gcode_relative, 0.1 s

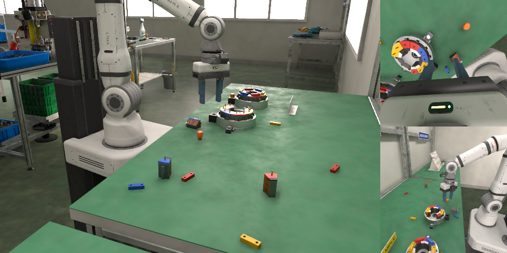R 354 105 104, 0 0 -100, -54 -84 0, 49. Base. Camera 848 -796 389, -50 79 -35, 84 54 1

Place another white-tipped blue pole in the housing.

G91 G1 X-12.2 Y-5.0 Z-12.0 A0.0 B0.0 C7.0 S49.3
